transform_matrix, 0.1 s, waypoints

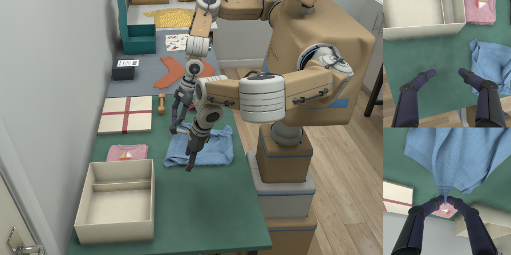R 445 -12 927, 32 15 -94, -40 92 1, 1, tips 0 -13 148, 0 5 148. L 400 252 962, 26 -17 -95, -4 -99 16, 45, tips 0 31 146, 0 -31 147. Base. Camera 393 1047 1694, -1 -80 -60, -100 2 -1
right matrix: -0.860 -0.399 0.318 0.445 -0.371 0.917 0.146 -0.012 -0.350 0.008 -0.937 0.927; gripper: 0.001; thumb: 0.000 -0.013 0.148; index: 0.000 0.005 0.148
left matrix: 0.966 -0.042 0.256 0.400 0.001 -0.986 -0.167 0.252 0.260 0.162 -0.952 0.962; gripper: 0.045; thumb: 0.000 0.031 0.146; index: 0.000 -0.031 0.147
base: 0.000 0.000 0.000

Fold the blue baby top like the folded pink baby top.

right matrix: -0.787 -0.527 0.322 0.434 -0.483 0.850 0.211 0.017 -0.384 0.011 -0.923 0.922; gripper: 0.000; thumb: 0.000 -0.002 0.143; index: 0.000 -0.010 0.142
